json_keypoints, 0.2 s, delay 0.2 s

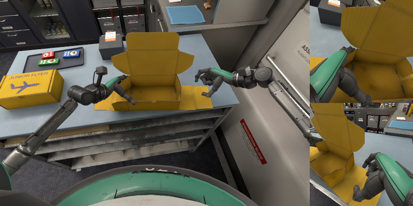R 479 -154 71, -19 62 -76, 93 37 7, 35, tips 16 12 115, 15 81 114, 6 44 75, -10 40 66, -22 39 60. L 456 122 53, 10 -79 -60, -94 -28 21, 96, tips 17 34 109, 21 -126 111, 4 -127 112, -13 -127 108, -30 -123 86. Base. Head 4 56. Camera 80 5 557, 54 4 -84, 7 -100 0
{"right": {"points": [501.3, -227.8, 162.9, 453.1, -164.1, 69.2, 504.0, -143.6, 73.1], "thumb": [16.2, 12.3, 115.3], "index": [15.3, 81.0, 114.2], "middle": [6.1, 43.5, 74.6], "ring": [-9.6, 39.9, 66.3], "little": [-21.5, 38.9, 59.7]}, "left": {"points": [444.5, 216.7, 125.4, 402.0, 105.6, 65.1, 510.9, 137.7, 41.0], "thumb": [16.8, 33.8, 109.0], "index": [21.0, -126.2, 110.6], "middle": [4.0, -126.7, 111.8], "ring": [-12.8, -127.2, 108.1], "little": [-30.1, -122.6, 86.5]}, "base": [0.0, 0.0, 0.000], "head": [0.067, 0.977]}

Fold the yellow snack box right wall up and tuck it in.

{"right": {"points": [502.9, -227.0, 162.5, 458.9, -161.7, 69.2, 500.3, -144.7, 72.4], "thumb": [16.4, 20.7, 106.4], "index": [16.2, 72.8, 107.3], "middle": [6.1, 43.6, 74.8], "ring": [-9.6, 39.9, 66.4], "little": [-21.4, 39.0, 59.8]}, "left": {"points": [445.6, 216.5, 125.0, 403.3, 105.5, 64.7, 511.8, 137.4, 40.6], "thumb": [1.0, 21.8, 114.8], "index": [21.0, -123.1, 111.6], "middle": [4.0, -126.5, 112.0], "ring": [-12.8, -127.2, 108.2], "little": [-29.5, -122.0, 86.7]}}
